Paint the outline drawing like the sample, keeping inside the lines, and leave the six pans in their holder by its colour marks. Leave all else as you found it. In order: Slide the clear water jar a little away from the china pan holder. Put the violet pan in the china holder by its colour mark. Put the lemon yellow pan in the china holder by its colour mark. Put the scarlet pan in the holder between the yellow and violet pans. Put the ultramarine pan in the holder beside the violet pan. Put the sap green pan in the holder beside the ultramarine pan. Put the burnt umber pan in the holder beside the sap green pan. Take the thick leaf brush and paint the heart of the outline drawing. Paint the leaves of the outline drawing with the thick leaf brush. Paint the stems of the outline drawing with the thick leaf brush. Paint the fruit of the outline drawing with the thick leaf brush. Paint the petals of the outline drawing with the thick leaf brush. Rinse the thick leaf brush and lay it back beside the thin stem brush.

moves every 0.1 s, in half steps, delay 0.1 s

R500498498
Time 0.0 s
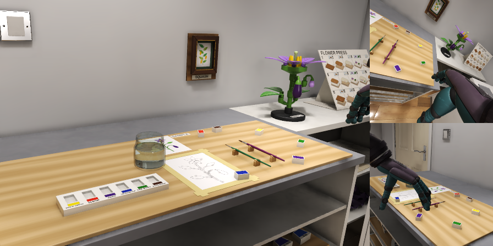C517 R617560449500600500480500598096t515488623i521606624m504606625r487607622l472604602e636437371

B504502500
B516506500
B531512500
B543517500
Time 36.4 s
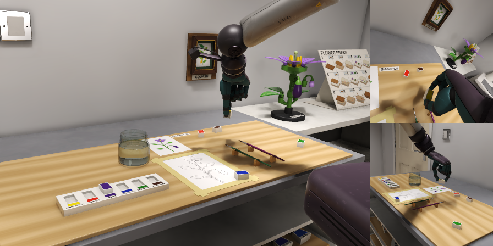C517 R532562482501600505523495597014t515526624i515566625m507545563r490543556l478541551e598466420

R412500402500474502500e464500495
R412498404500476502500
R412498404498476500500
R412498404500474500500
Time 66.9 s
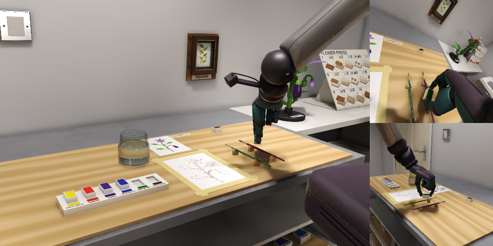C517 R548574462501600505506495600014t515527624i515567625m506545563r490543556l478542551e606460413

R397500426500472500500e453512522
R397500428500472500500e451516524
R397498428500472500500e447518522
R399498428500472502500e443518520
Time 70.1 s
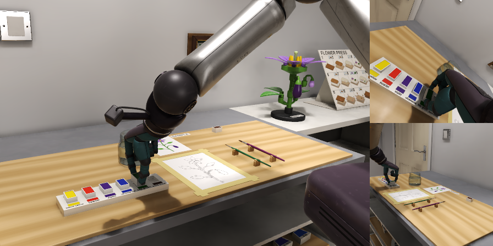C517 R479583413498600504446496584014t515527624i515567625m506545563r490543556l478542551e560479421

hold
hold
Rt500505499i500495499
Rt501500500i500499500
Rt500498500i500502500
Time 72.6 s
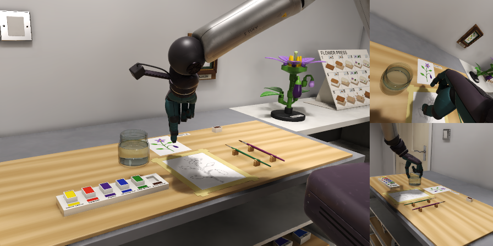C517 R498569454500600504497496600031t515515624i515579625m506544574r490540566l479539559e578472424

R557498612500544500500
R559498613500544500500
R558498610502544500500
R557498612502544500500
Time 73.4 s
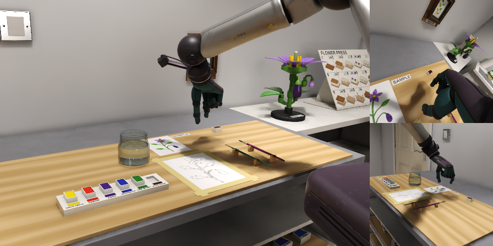C517 R518569493502600503547496588031t515515624i515579625m506544574r490540566l479539559e580482432

R558502610502544500500
R552514600502540500500
R545536584502534500500
R532554559502524500500
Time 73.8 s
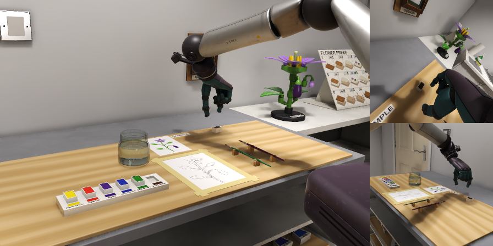C517 R527570513503600503569496572031t515515624i515579625m506544574r490540566l479539559e576493437

R521564535502514500500
R511554514
hold
R502510498
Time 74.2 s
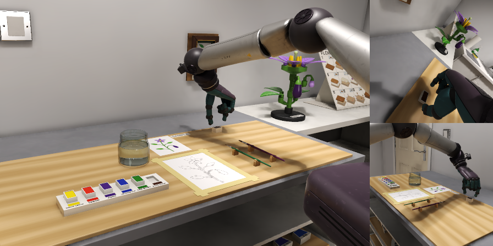C517 R532581521503600503577496564031t515515624i515579625m506544574r490540566l479539559e572505441

R502500498500500500500
hold
R502498498
R500506498t500512500i500488500
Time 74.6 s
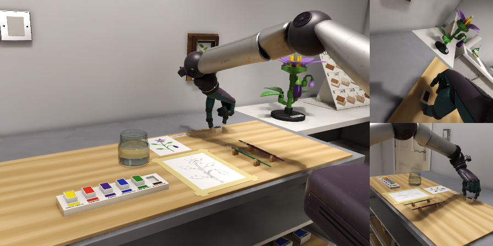C517 R532582521503600503577496564031t515515624i515579625m506544574r490540566l479539559e572505441

R500520496
R502526498t500511500i500489500
Rt500504499i500496499m500500499
R504506498t501507498i501493498m500500497r500500498l500500498
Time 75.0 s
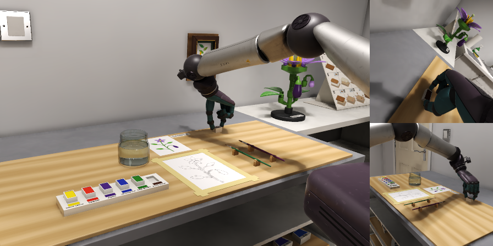C517 R531585521503600503577496564015t515525624i515568625m506544574r490540566l479539559e571507441

Rt501510497i502490497r500500497l501500497
Rt501510498m500500497
Ri501491498m500500497r500500497l501501497
Rm500500497r500500497
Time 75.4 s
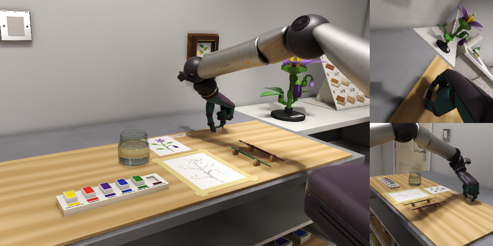C517 R532586521503600503577496564014t515526624i516567625m507544571r490540563l479539557e571507441

Rm500500497l500500498
Rm500500497r500500497l500500498
hold
R502482496m500500497r500501497l500501498
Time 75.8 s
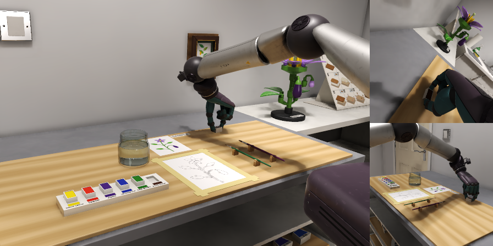C517 R532586521503600503577496564014t515526624i515567625m507544567r490540559l479540554e571507441

R500454494
R495424482500494500500m500500497l500501498
R484406459500484500500m500501498r499501499
R473418431500472500500
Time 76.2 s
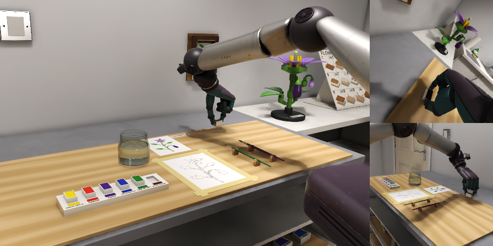C517 R530575518503600503575496567014t515526624i515567625m507544564r490541557l478541552e574499439

R464446408500462500500
R458474394500458500500r500501499l500501499
R454490390500456500500
R454496390500456500500
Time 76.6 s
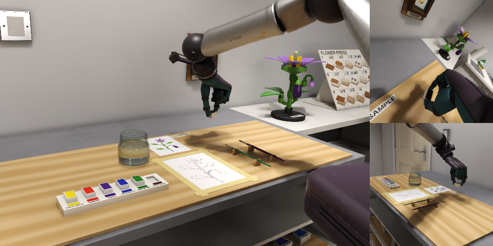C517 R523568501503600504556495583014t515526624i515567625m507545563r490542556l478542551e580484433

R453498388500454500500
R454498390498454500500
R455498388498456502500
R454498390498456502500
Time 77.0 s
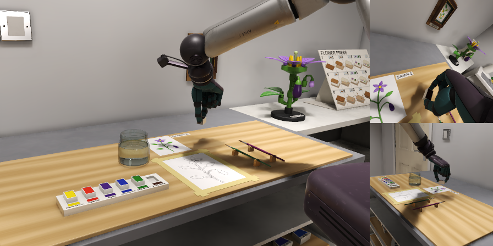C517 R514568481502600505530495595014t515526624i515567625m507545563r490542556l478542551e582476428

R454498390500456500500e505474480
R454498390500454500500
R454498390500454500500
R454498390500456500500
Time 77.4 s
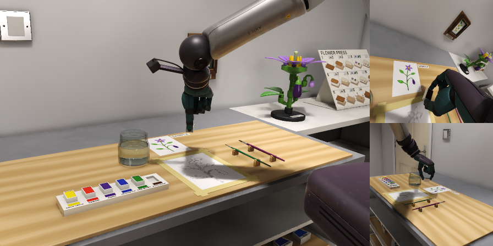C517 R505568461500600505502495600014t515526624i515567625m507545563r490542556l478542551e582471424

R454498390498456500500
R455498388498456500500
R454498390500456500500
R454500390500454502500
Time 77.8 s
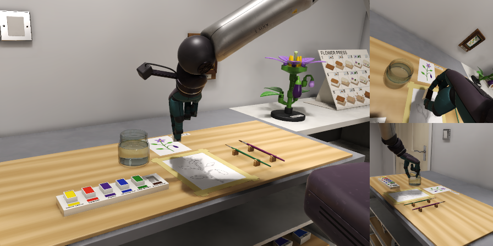C517 R496568441499600505475495597014t515526624i515567625m507545563r490542556l478542551e579468420

R454500390500454502500
R458512398498458500500e474510499
R466532413500466500500e464524509
R475552437500476500500
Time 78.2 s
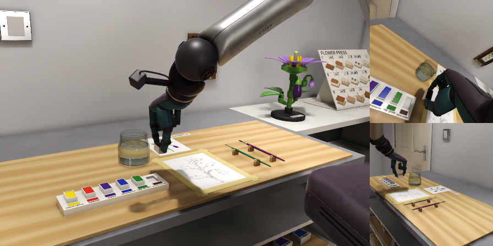C517 R488570423498600504451495587014t515526624i515567625m507545563r490542556l478542551e575469420

R487562463500486500500
R497550484
R502530494
hold
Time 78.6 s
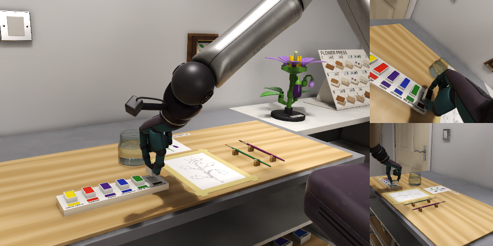C517 R486580419498600504445496584014t515526624i515567625m507545563r490542556l478542551e569475422

R502500498500500502500
hold
hold
hold
R502502498
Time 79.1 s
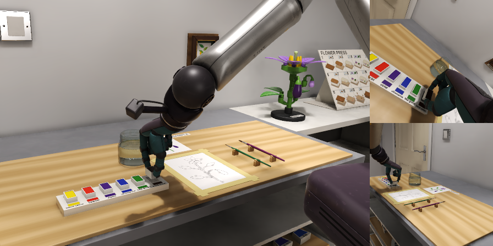C517 R486580418497600504445495584014t515526624i515567625m507545563r490542556l478542551e569475422

R504506498500500498500
R504510498
R502510498
R502510498
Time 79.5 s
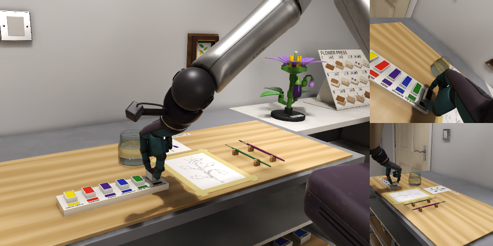C517 R486582418498600504445496584014t515526624i515567625m507545563r490542556l478542551e568476423

R502508498
hold
hold
hold
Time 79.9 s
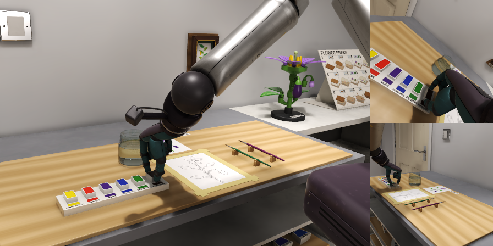C517 R486583418498600504445496584014t515526624i515567625m507545563r490542556l478542551e567477423

Rt500507499i501493499r500501500
Rt500502500i500498500
Rt500499500i500501500r500499500
Rt500497500i500503500r500499500
Rt500495500i500505500
Rt500494500i500506500m500499505r500499504l500498504
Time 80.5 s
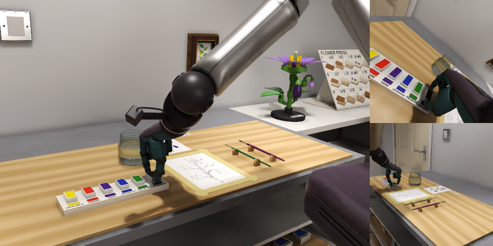C517 R486583418498600504445496584018t515524624i515569625m507545563r490542556l478542551e567477423

Rm500498507l500499503
Rm500498508r500499508l501498506
R502496500m500500506l501499503
R504478500m500501504l500500502
